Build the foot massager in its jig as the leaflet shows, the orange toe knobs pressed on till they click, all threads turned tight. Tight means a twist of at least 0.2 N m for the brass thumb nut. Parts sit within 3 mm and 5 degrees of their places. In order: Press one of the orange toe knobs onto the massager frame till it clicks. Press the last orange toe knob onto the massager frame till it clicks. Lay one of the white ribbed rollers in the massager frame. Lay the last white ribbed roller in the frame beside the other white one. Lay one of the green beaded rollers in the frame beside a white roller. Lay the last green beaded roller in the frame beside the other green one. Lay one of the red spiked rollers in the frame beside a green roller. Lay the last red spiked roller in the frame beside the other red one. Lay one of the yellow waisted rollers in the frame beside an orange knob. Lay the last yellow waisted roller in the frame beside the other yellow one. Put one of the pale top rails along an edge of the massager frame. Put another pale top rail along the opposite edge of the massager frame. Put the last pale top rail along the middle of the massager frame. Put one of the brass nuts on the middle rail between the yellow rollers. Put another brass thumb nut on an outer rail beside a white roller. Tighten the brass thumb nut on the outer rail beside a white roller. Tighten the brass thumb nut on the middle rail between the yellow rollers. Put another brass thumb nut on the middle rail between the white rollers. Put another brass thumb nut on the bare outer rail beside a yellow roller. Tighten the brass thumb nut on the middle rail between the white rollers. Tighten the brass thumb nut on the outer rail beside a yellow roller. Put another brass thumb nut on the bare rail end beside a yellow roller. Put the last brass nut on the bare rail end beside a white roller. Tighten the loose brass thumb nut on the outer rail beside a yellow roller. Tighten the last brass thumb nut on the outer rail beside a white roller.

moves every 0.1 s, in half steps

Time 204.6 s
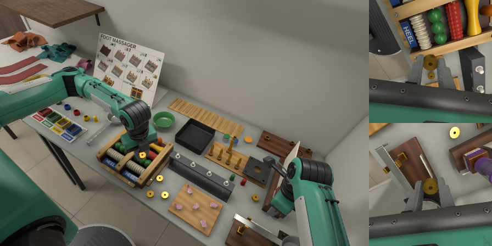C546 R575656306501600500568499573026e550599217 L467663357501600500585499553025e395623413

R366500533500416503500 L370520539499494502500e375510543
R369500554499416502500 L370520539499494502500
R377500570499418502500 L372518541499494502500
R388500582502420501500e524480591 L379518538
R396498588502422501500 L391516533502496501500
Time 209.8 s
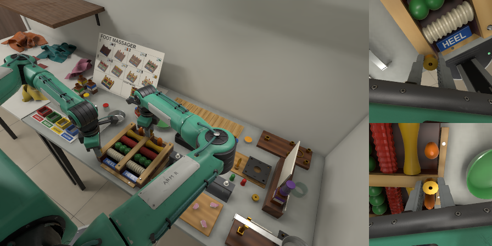C546 R471680398500600501532499595026e526608325 L422679370500600500531500405024e346620423

R501504498499624502500 L500502497501622498500e503476503
R501504498499622502500 L500502497502622501500
R503504497497624500500 L500502497502624501500
R503504497497622500500e499504502 L500502497502620501500
R501504496500624500500 L500502497502622501500e507482503
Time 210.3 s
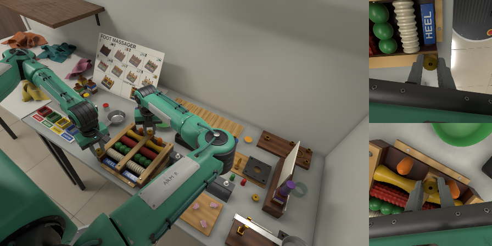C546 R472680398500600500600500502026e526608325 L422680370500600500422500438024e347614423

R501504496500624500500 L500502497501622498500
R501504496499622502500 L500502497501622498500
R501504496499622502500 L498502499501622498500e506480499
R501504496499622502500 L498502499500622500500
R501504496499624502500 L498502499503622500500
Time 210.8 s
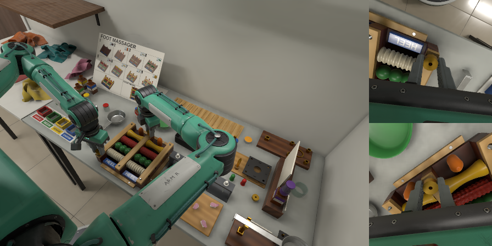C546 R472680398500600500546500411026e526609324 L422680370500600499409500543024e348609424

R501504496497624500500e499508502 L498502499501622498500
R501504496498624499500 L498502499500622500500e508482499
R501504496498622499500 L498502499500622500500
R500504497500614500500 L498502499500622500500
R500504497500572500500 L498502499502620501500e509482502
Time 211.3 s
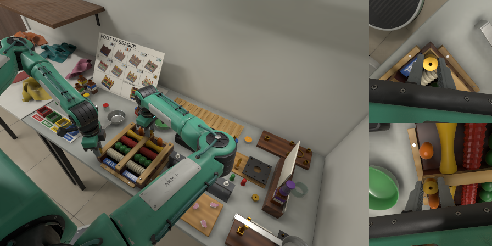C546 R472680398500600500446500416026e526610324 L422680370500600500497500600024e350604424

R500504497500530500500 L498502499502614501500
L498502499500574500500
L498502499500528500500
hold
hold
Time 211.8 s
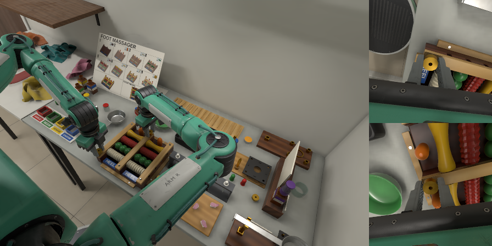C546 R472680398500600500441500419026e526610324 L422680370500600500540500591024e351601424

L498502499500498500511
L498502499500490500500
L498502499500450500500
L501498498500406500500e500512500
L501498498500380500500
